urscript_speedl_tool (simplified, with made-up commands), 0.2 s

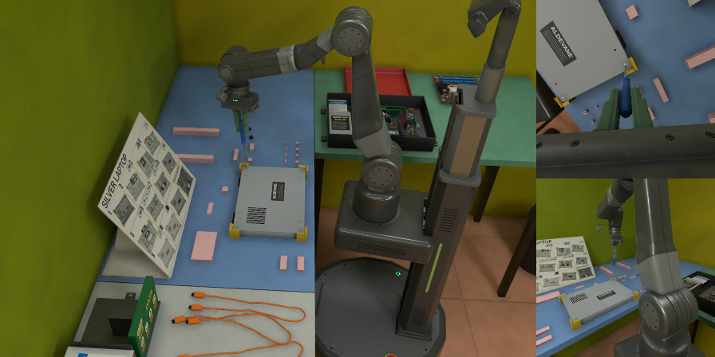R -78 980 1400, 6 99 -14, -88 12 45, 13. Base. Camera 1151, 0 65 76, 100 0 0

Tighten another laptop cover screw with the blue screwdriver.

speedl(in_tool([0.023, -0.016, -0.057, 0.02, -0.05, -0.35]), a=5)
rq_move(245)
set_base([0.000, 0.000, 0.00])
